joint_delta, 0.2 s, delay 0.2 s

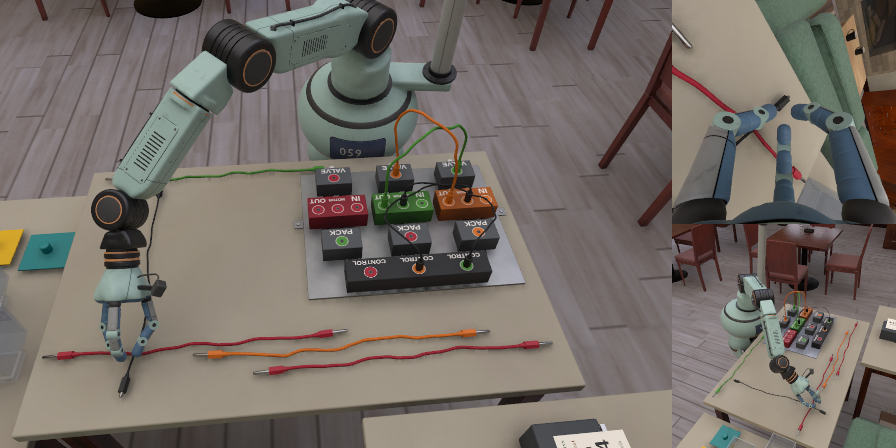R joints 40 65 56 75 37 -40, 675 -415 55, 76 6 -65, 39 -84 38, 20, tips 0 -18 147, 16 9 147, -15 9 147. Torso joints 283. Base. Camera 1067 -35 884, -65 -1 -76, -3 100 1

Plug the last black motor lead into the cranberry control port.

R500519482507497493499i501500500m500500500 B500500500
